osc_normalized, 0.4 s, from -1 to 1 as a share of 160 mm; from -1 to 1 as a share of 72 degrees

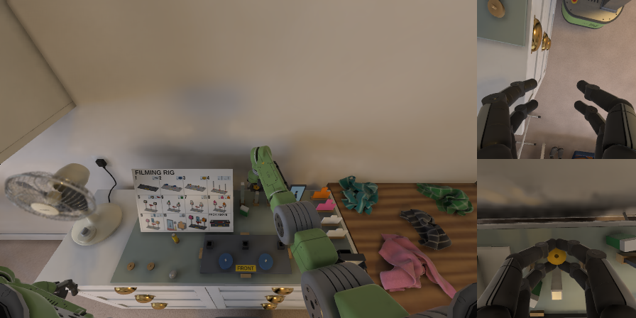R 672 -90 87, 15 0 -99, 0 -100 0, 0, tips 19 -6 145, 18 5 145, -18 9 145, -18 -7 145. L 195 550 103, 0 0 -100, -99 -16 0, 59, tips 18 38 146, 18 -37 147, -18 -37 147, -18 37 147. Base. Camera 115 1 829, 72 0 -70, 0 -100 0

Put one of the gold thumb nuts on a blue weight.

[-0.002, 0.003, 0.437, 0.000, 0.000, 0.000, 1.00, 0.004, -0.011, 0.003, 0.000, 0.015, 0.014, 0.000, 0.016, 0.014, 0.000, -0.016, 0.004, 0.002, 0.001, -0.001, 0.000, 0.000, 0.000, 0.07, 0.000, 0.000, 0.000, 0.000, 0.000, 0.000, 0.000, 0.000, 0.000, 0.000, 0.000, 0.000, 0.000, 0.000, 0.000]
